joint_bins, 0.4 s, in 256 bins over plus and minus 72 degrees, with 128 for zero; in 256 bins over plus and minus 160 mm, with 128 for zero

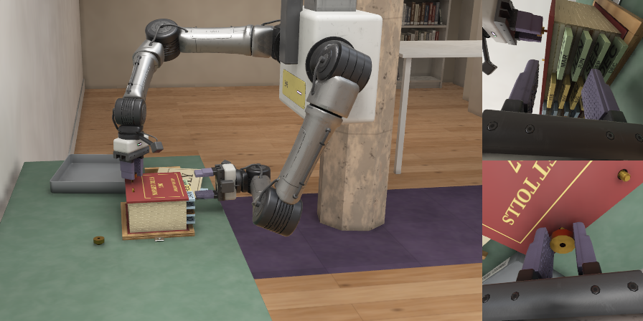R joints 92 21 -119 94 90 -61 -68, 519 -80 929, 1 0 -100, 64 76 0, 26. L joints 24 4 -97 97 -65 -96 1, 329 -96 879, 100 -3 -3, -3 0 -100, 53. Torso joints 402. Base. Camera 607 1696 1519, -21 -93 -30, -98 21 2

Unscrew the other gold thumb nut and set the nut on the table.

128 127 133 112 136 122 111 0 129 128 129 127 129 129 128 143 128 128 128 128
